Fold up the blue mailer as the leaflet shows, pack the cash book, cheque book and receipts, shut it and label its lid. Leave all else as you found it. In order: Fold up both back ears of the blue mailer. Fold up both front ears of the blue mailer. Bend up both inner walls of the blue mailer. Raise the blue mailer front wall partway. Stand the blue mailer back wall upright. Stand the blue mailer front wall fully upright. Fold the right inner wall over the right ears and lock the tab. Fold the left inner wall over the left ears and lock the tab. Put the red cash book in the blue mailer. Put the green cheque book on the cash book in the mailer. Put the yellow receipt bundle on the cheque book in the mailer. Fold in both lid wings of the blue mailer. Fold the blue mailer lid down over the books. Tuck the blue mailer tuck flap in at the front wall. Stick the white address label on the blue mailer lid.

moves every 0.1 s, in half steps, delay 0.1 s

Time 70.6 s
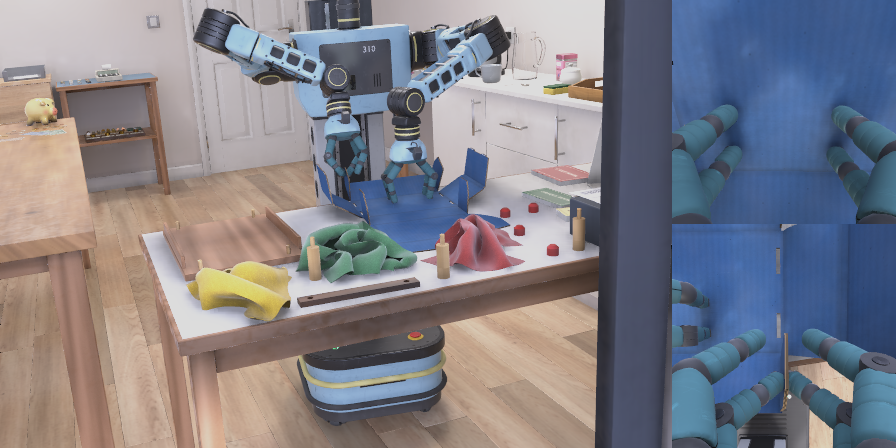C516 R501600711507593465402500482026t519479631i519521631m481508628r481494628e429515736 L537616709500600500402500482069t519543631i519458631m481457631r481544631e592533753

R517528428
R514534438
R511538450
R508532464
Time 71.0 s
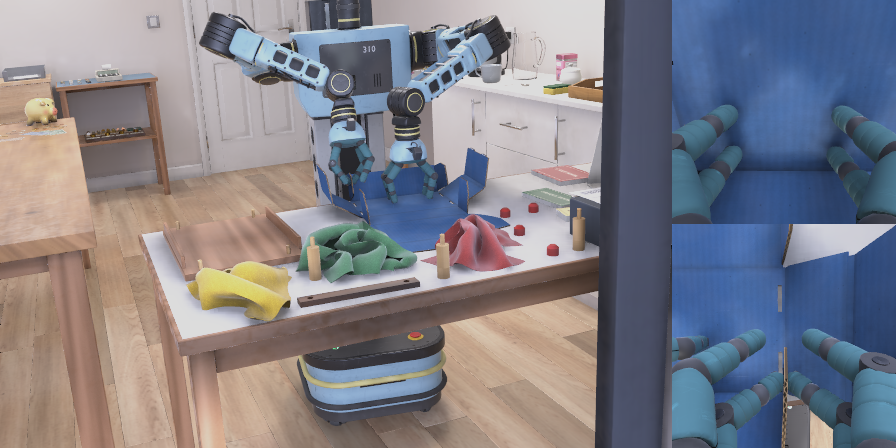C516 R503604700507594466402500482026t519479631i519521631m481508628r481494628e433519733 L537616709500600500402500482069t519543631i519458631m481457631r481544631e592533753

R506522478
hold
hold
hold
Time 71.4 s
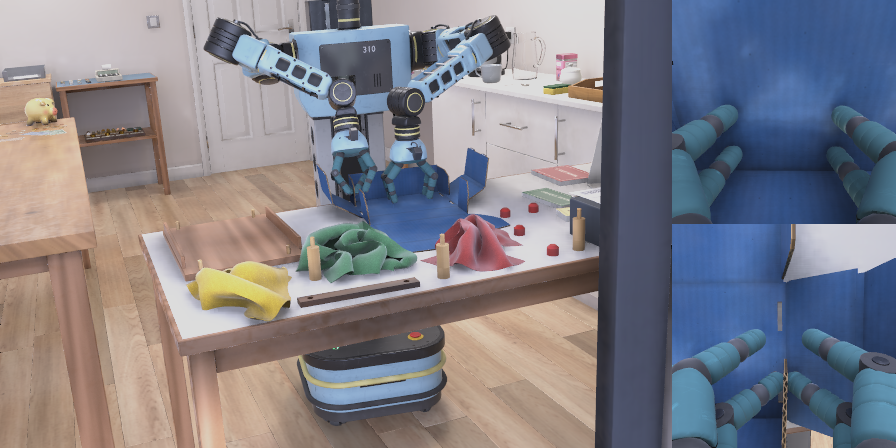C516 R504608696507594465402500482026t519479631i519521631m481508628r481494628e435522732 L537616709500600500402500482069t519543631i519458631m481457631r481544631e592533753

hold
Rm500494497r500506497
R501498498m500499500r500499500
R501500498t500499501i500501501m500501501r500499501
R503496499
R503474499t500499500i500501500
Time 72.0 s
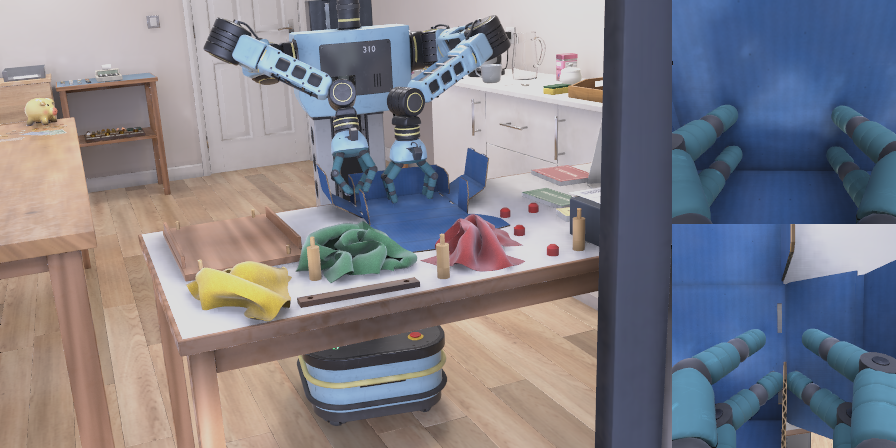C516 R504608695507593465402500482027t519479631i519521631m481509629r481492628e435522732 L537616709500600500402500482069t519543631i519458631m481457631r481544631e592533753

R504446497t500496500i500505500m500506501r500494501
R506428478496500500500t500487500i500513500m500520503r500479503
R511428454492500498500t500483500i500517500m500527502r500472503e502472510
R517444422486500498500t500484500i500516500m500526501r500473502e520484501
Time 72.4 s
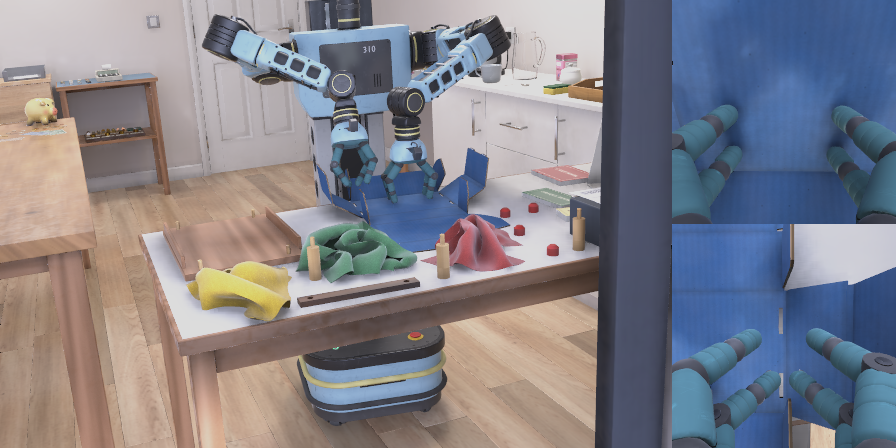C516 R505601694507593464402500482037t519473632i519526632m481515630r481486630e434519733 L537616709500600500402500482069t519543631i519458631m481457631r481544631e593533753

R523462396481500498500t500489500i500512500m500519500r500480500
R527476378478500496500i500508499m500512499r500488499
R528486376478500496500t500496499m500507499r500493499
R520510399480500495500r500496499
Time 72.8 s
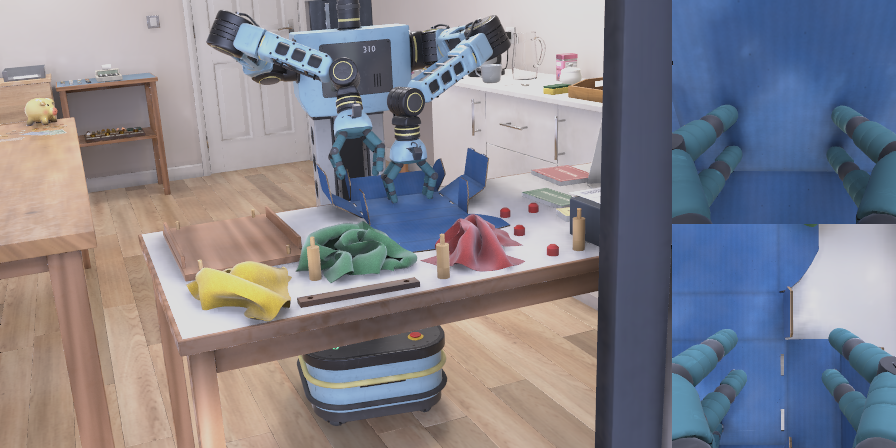C516 R508593679508590456402500482070t519457632i519543632m481541632r481459632e438518732 L537616709500600500402500482069t519543631i519458631m481457631r481544631e592533753

R511538430486500498500m500502500
R503560461i500501500r500498500
R498566481m500501500
R497552492
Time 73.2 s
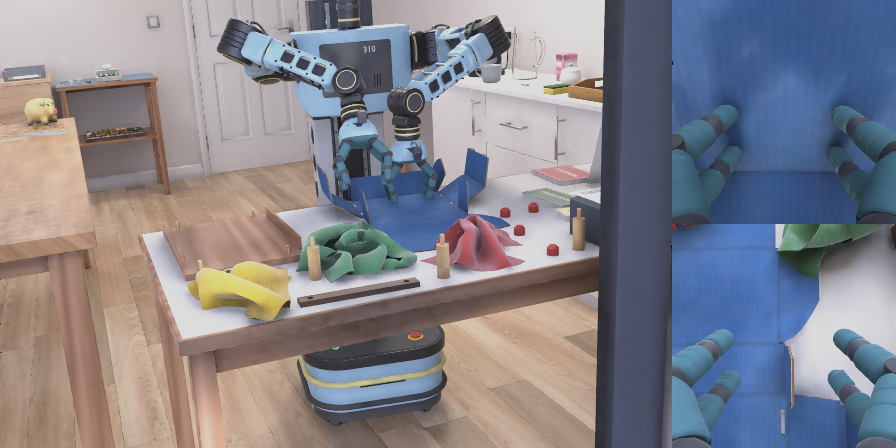C516 R510597666509586449402500482074t519455631i519545631m481545631r481455631e443523730 L537616709500600500402500482069t519543631i519458631m481457631r481544631e592533753

hold
hold
hold
hold
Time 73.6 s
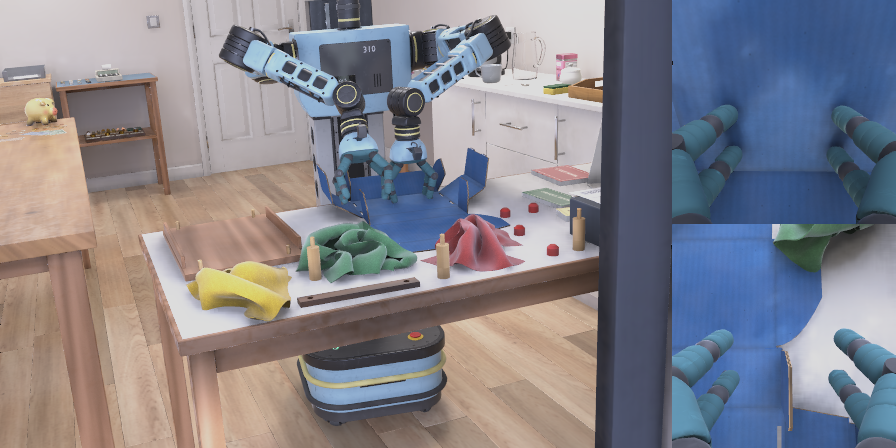C516 R509603665510585448402500482075t519455631i519545631m481545631r481454631e444526729 L537616709500600500402500482069t519543631i519458631m481457631r481544631e592533753

R502502501
Rt500519500i500484500m500485500r500516500
Rt500521500i500485500m500488501r500513501
Rt500520500i500486500m500484499r500516499
Ri500488500m500484498r500516498
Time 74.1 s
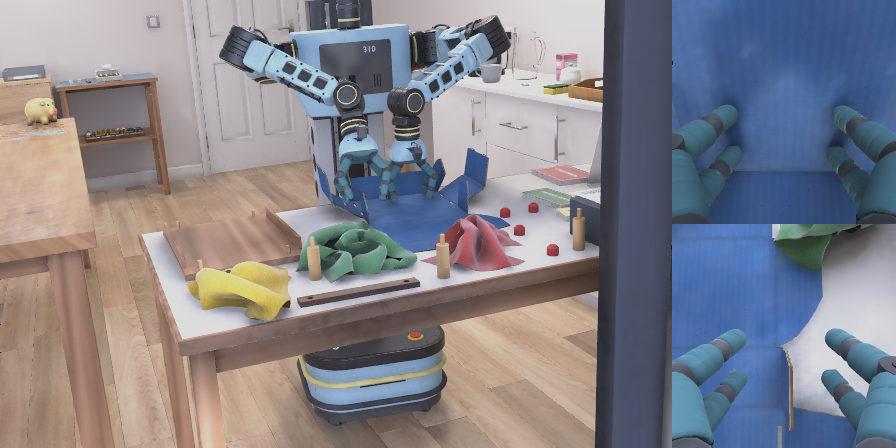C516 R510603665510585448402500482059t519464631i519539632m481539631r481461632e444526729 L537616709500600500402500482069t519543631i519458631m481457631r481544631e592533753

Rt500505500i500489500m500484497r500516497
Rm500486498r500514498
Rm500488498r500512498
Rm500489498r500511498
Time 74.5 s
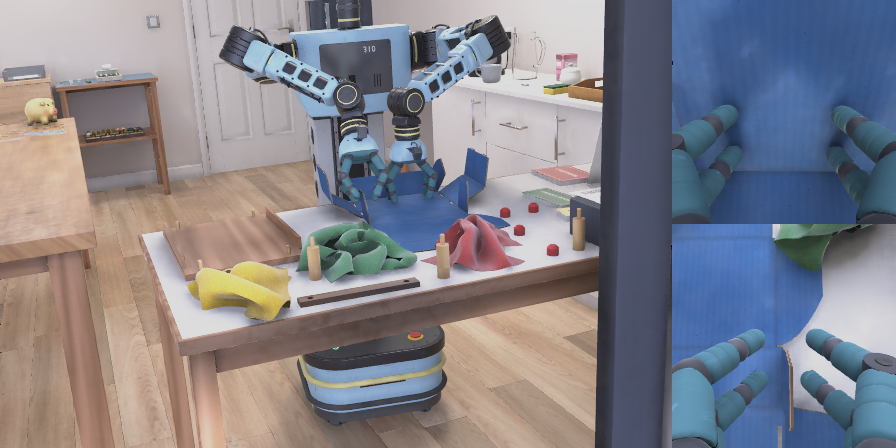C516 R510603665510585448402500482028t519479631i519523631m481520629r481481630e444526729 L537616709500600500402500482069t519543631i519458631m481457631r481544631e593533753

Rm500489498r500511497
Rm500489497r500511497
Rm500489497r500511497
Rm500489496r500511496
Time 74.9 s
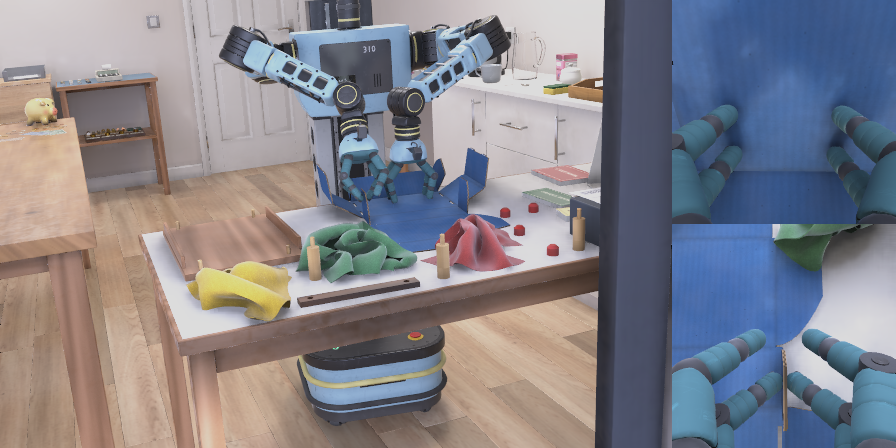C516 R510603665510585448402500482026t519479631i519521631m481508628r481492627e444526729 L537616709500600500402500482069t519543631i519458631m481457631r481544631e593533753

Rm500488495r500511495
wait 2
R500498500 L503524504
R501496503
R499494506 L501524503
R500494509
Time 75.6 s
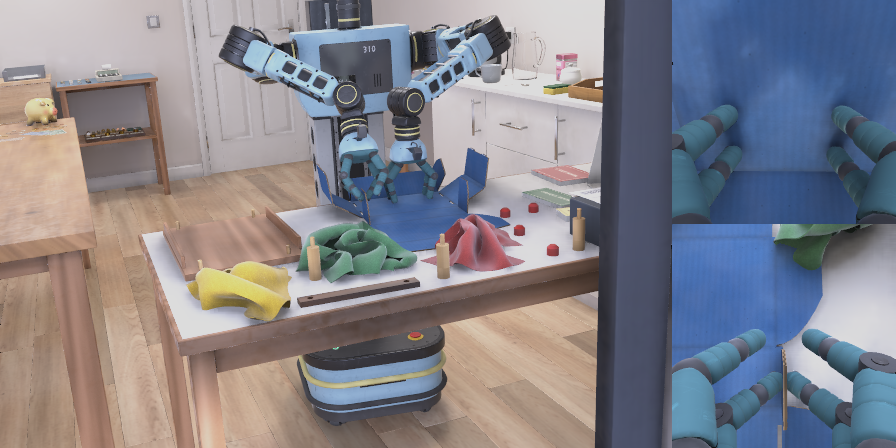C516 R510603665510585448402500482026t519479631i519521631m481507628r481493628e444526729 L537616709500600500402500482069t519543631i519458631m481457631r481544631e592533753

R499492511
R498492513 L503526504
R498492514
R498492514 L503526504500498500500
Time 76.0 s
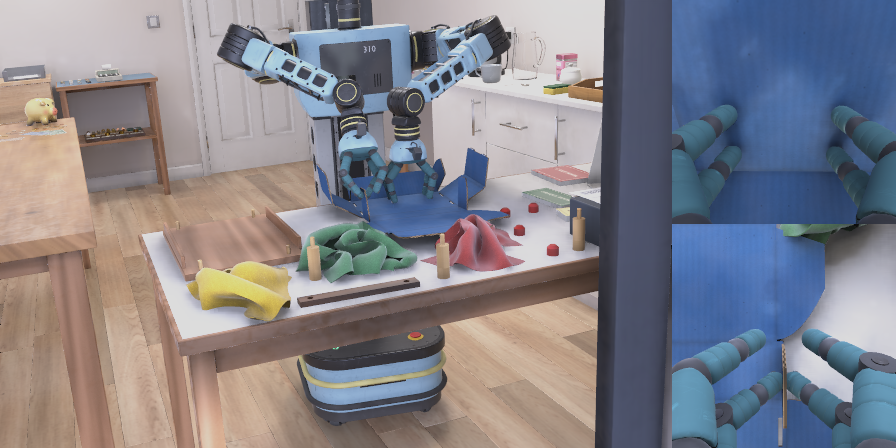C516 R509602667510585448402500482026t519479631i519521631m481507628r481493628e443525729 L537616709500600500402500482069t518543631i519457631m481457631r481543631e592533753

R497494516e496486505
R496494518
R497494521
R495494524
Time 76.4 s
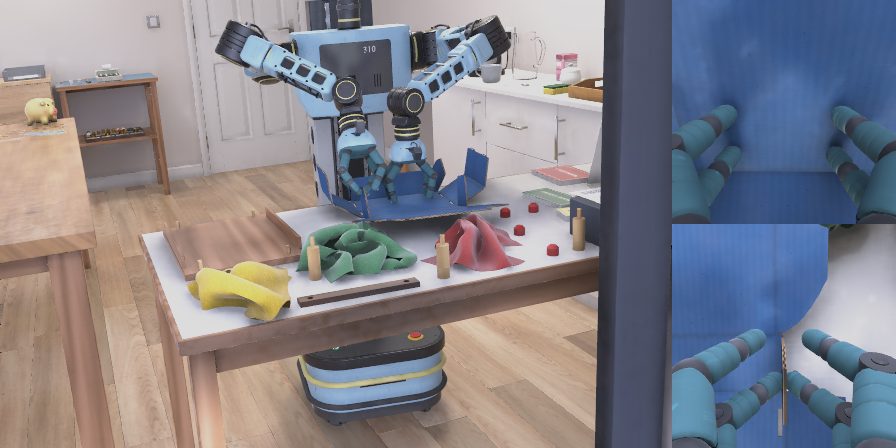C516 R509601669510585448402500482026t519479631i519521631m481507629r481493628e442523730 L537616709500600500402500482069t518543631i519457631m481457631r481543631e592533753

R495496529
R495498533
R494500537
R492504540
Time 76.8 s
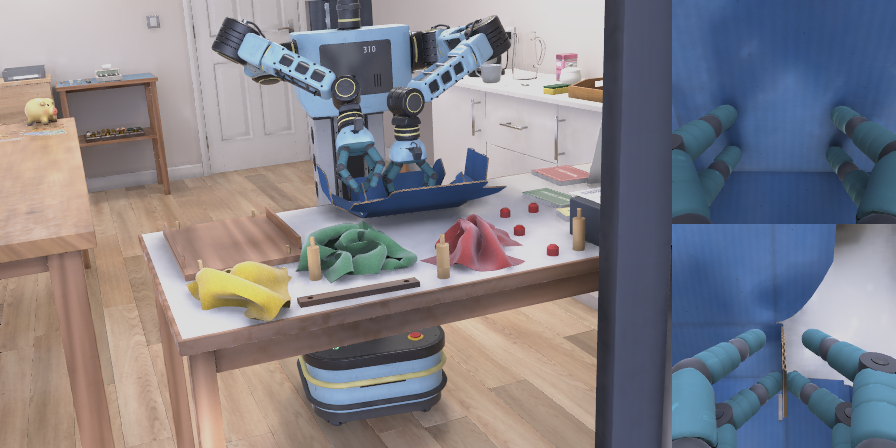C516 R508600673510585448402500482026t519479631i519521631m481507629r481493628e440522731 L537616709500600500402500482069t518543631i519457631m481457631r481543631e592533753

R492508545
R493514548
R491520547
R493524543 L504522502
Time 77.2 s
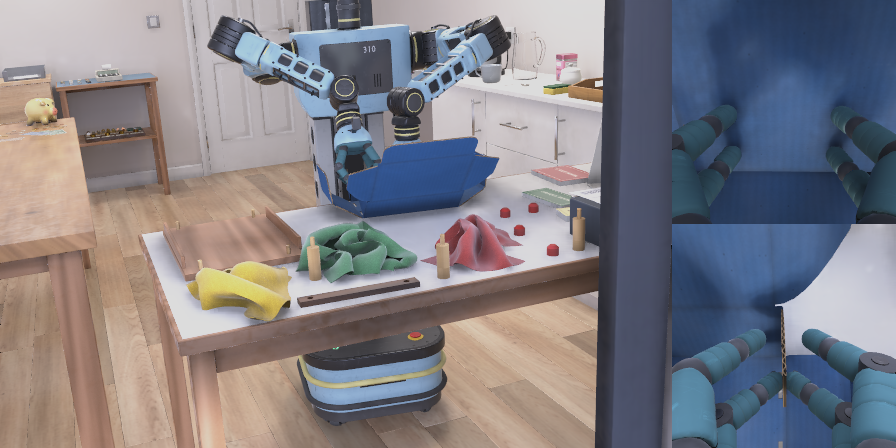C516 R507601680510584447402500482026t519479631i519521631m481507629r481493628e437521732 L536616709500600500402500482069t518543631i519457631m481457631r481543631e592533753

R494526537 L505492504498500499500e503484504
R496526531 L508454506494500499500
R496524527 L513412510479500497500t500502500
R498522523 L520380518468498493500t500502500i500498500m500498500r500501500
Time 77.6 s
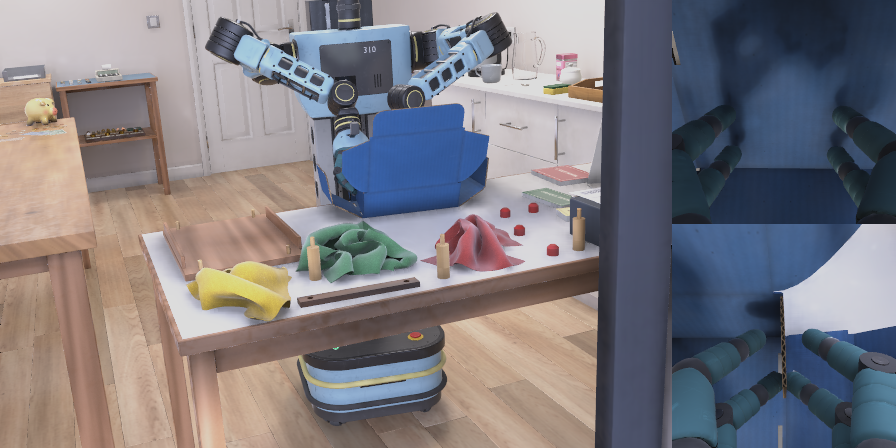C516 R506605685510585448402500482026t519479631i519521631m481507628r481493628e436521732 L537613709500600498402500482072t518544631i519456631m481456631r481545631e593531753

R498518519 L537382524460498492500
R498516513 L557398525458500491500
R500514509 L583430522461500493500
R501512507 L595462519468500493500
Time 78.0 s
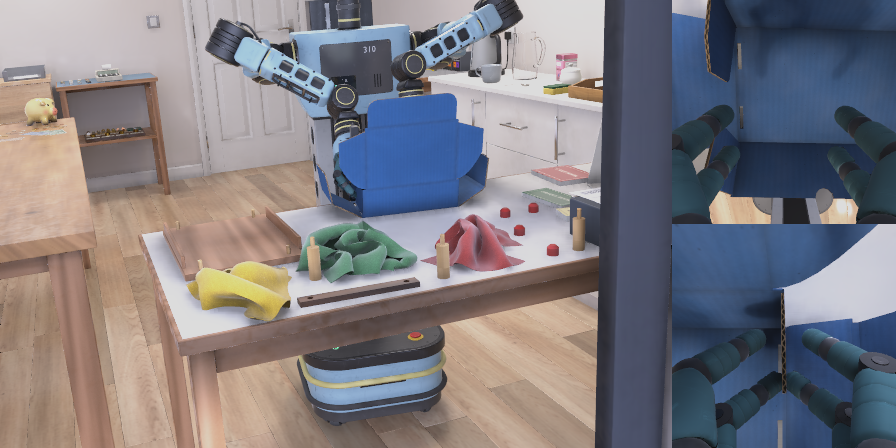C516 R506607688510585448402500482026t519479631i519521631m481507628r481493628e436522732 L542597711504598479402500481075t518546631i519455631m481455631r481545631e602517761

L580502514478500496500
L553532510
L528554507495500497500e511518501
L513560504
